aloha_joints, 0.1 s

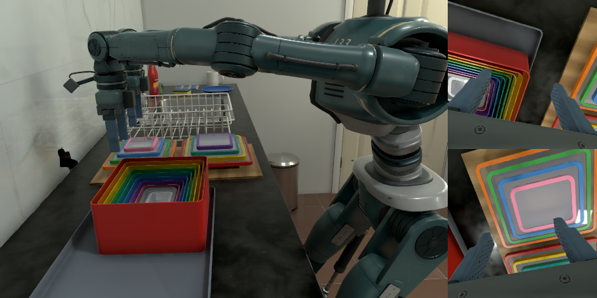R joints 99 14 -97 46 -80 92 31, 619 -149 161, 0 0 -100, 1 -100 0, 79. L joints 101 -2 -108 33 -69 90 33, 617 57 160, 0 1 -100, 1 -100 -1, 78. Torso joints 396. Base. Camera 394 865 415, -2 -94 -33, -100 3 -3
[1.761, -0.031, -1.886, 0.569, -1.203, 1.569, 0.583, 0.71, 1.723, 0.251, -1.701, 0.803, -1.405, 1.608, 0.538, 0.72, 0.396, 0.000, 0.000, 0.000]

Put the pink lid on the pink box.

[1.761, -0.036, -1.886, 0.563, -1.204, 1.571, 0.582, 0.71, 1.722, 0.255, -1.701, 0.805, -1.404, 1.607, 0.537, 0.72, 0.396, 0.000, -0.010, 0.000]
